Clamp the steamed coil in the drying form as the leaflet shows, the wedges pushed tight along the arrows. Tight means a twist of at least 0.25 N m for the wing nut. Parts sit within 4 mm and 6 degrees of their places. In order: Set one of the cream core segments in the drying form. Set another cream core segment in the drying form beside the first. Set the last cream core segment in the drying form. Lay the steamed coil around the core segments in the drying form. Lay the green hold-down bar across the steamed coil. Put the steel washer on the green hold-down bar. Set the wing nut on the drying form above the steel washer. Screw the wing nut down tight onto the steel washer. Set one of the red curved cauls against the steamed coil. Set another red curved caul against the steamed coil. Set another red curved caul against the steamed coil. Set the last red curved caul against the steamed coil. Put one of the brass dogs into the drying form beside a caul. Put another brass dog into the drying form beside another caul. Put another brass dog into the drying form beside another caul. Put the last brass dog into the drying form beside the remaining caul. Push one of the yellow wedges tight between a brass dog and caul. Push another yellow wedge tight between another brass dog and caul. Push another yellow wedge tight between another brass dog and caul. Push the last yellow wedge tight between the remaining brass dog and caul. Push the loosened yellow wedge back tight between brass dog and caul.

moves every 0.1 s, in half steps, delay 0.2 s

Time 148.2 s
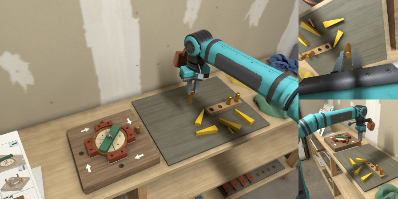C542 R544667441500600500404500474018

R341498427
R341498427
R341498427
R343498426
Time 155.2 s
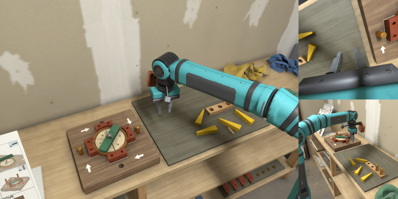C542 R520682430499600500404499473033

R663496571
R663498571
R663496571
R663498571
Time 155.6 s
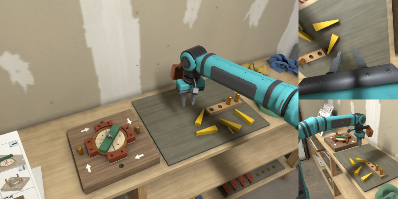C542 R544682441499600500404499474033

R660500570
R657504570
R646514564
R628528556
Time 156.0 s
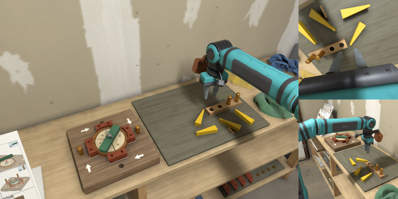C542 R574682454499600500404499473033

R599532543
R569526530
R540514517
R520504508
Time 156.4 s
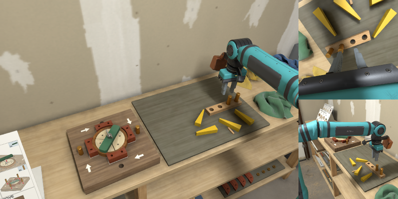C542 R596686464499600500404499474033

hold
hold
R500498500
hold
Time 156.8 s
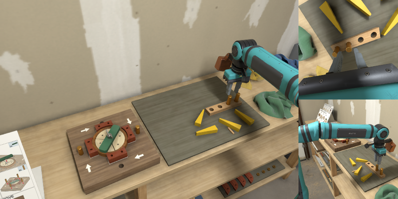C542 R601688466500600500404500473033

hold
hold
R499498498
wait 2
R497502499
R496508497
R496518497
R499526498
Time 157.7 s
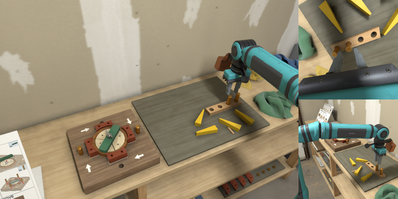C542 R601688467500600500404500473033

R499532498
R502534499
R501528497
R501520497
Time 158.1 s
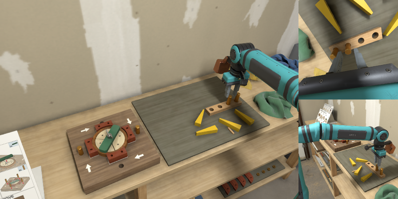C542 R600693467500600500404500473033

hold
hold
hold
R502498499500500500467
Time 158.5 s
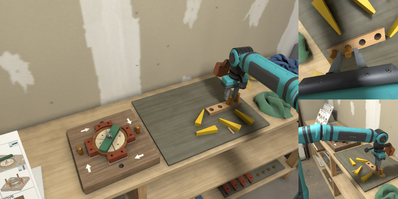C542 R600697466500600500404500473033

hold
hold
R499498498
hold
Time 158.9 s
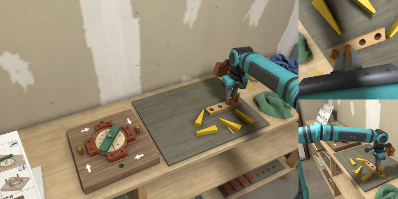C542 R600697466500600500404500473018

hold
R501486497
R501472497
R501444497
R501422497
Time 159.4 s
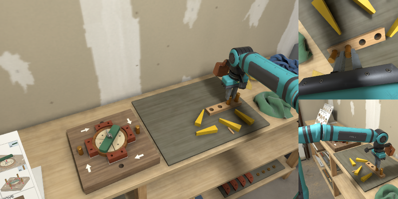C542 R600697466500600500404500473018

R499402498
R494398497
R477412494
R456434489
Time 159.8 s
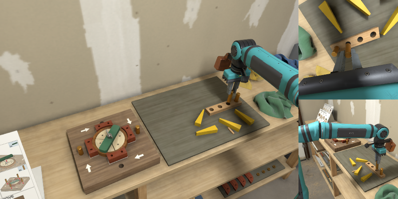C542 R600688466500600500404500473018

R426462482
R398482476
R367494469
R347498464
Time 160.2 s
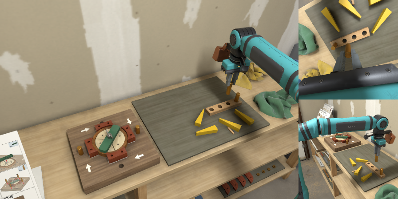C542 R596675465500600500404500473018

R334498462
R330498462
R330498462
R330498462
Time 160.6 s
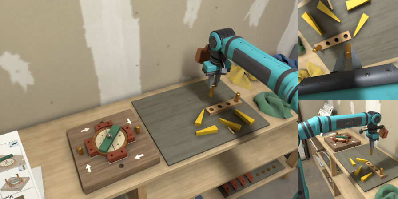C542 R571673460501600500404501473018

R330496462
R330496462
R330496462
R330498459
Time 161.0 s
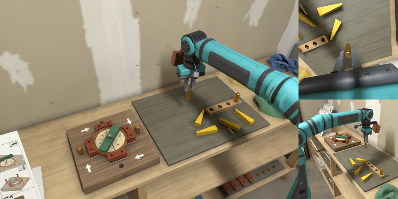C542 R546673455501600501404501473018

R330498462
R330498462
R330498462
R330498462
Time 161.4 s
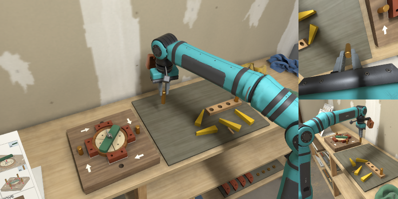C542 R517673448501600501404501473018

R331498461
R331498461
R335498464
R342498464
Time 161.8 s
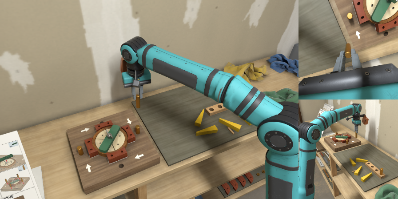C542 R485673441501600501404501473018

R362506468
R385518474
R420536480
R449550488
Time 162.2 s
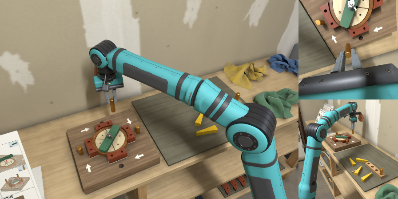C542 R459674435500600501404501473018

R476550492
R491538496
R499520498
hold
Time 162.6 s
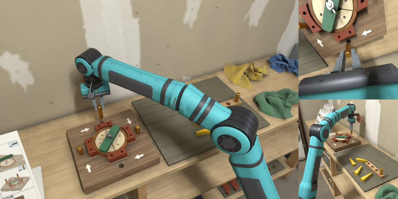C542 R447681433500600500404500473018

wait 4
R504496498
hold
hold
R505500497
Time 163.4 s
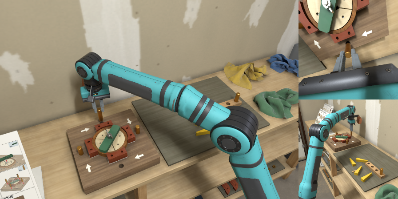C542 R447684433500600500404500473018

R504504495
R504512495
R504518495
R504522498
R504524498
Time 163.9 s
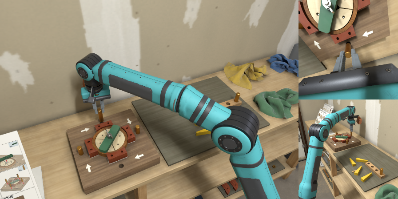C542 R447685433500600500404500473018

R502524499
R504524498
R504528498
R504524498
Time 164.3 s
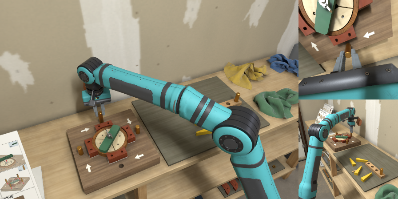C542 R447690432499600500404499473018

R504520498
R504514498
hold
hold
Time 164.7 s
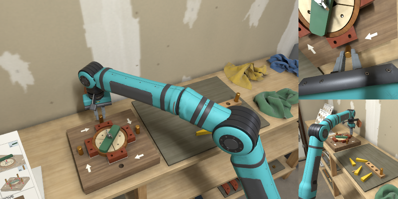C542 R447695432499600500404499473018

hold
R504498498500500500510
R504498498500500500509
hold
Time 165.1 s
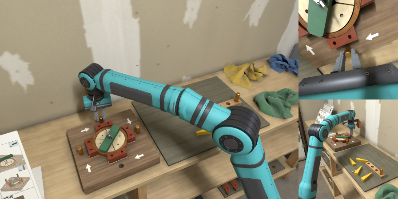C542 R447696432499600500404500473018

hold
R502494499
R504486498
R506472499
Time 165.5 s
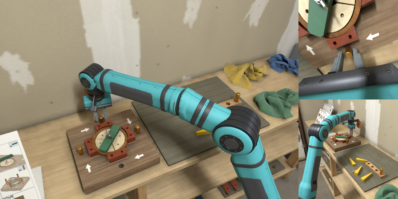C542 R447696433500600500404500473027

R516458501
R530448505
R557456511
R586470519500500500506
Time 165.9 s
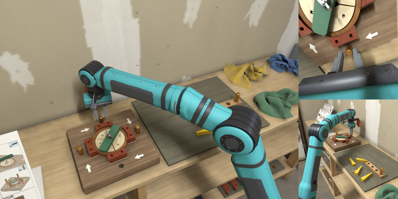C542 R449692433500600500404500473027

R619486526
R644492531
R661496534
R670496536
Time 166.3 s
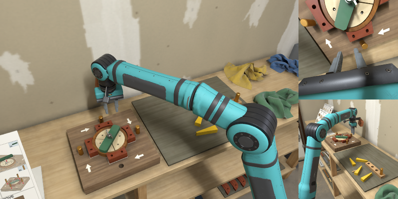C542 R463688436500600500404500473033

R673498539
R673496539
R675496538
R674496536
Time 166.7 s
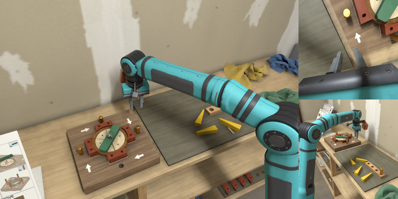C542 R487688442499600500404499473033

R675498538
R673498539
R673498539
R673496539
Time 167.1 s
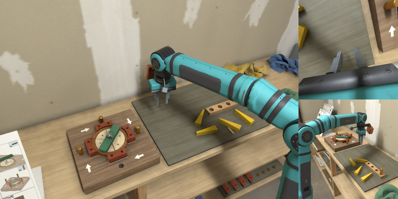C542 R519688449499600500404499473033

R675496538
R675496538
R675496538
R673498539
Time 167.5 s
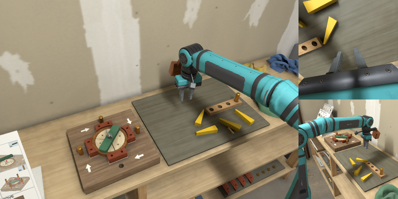C542 R548688456499600500404499473033

R673496539
R673498539
R671496540
R666498538
